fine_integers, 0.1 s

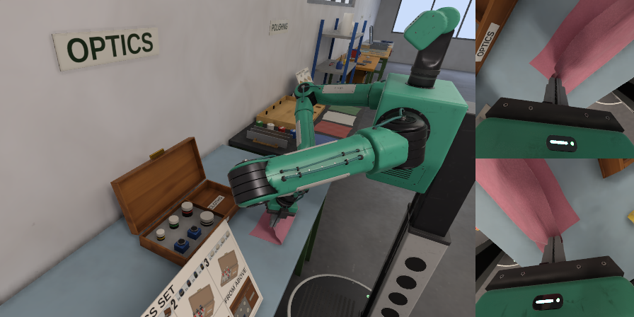R 391 -6 72, 23 0 -97, 90 -37 22, 1. L 391 188 71, 23 0 -97, -81 -55 -19, 2. Base. Camera 155 1039 829, 38 -79 -48, -88 -46 6
39102,-623,7197,24807,16799,2971,139,39057,18757,7072,-26565,14358,-3113,192,0,0,0

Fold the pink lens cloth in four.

41512,-643,5994,24479,16406,3942,0,41469,18743,5952,-26144,14130,-4102,86,2,10,-1
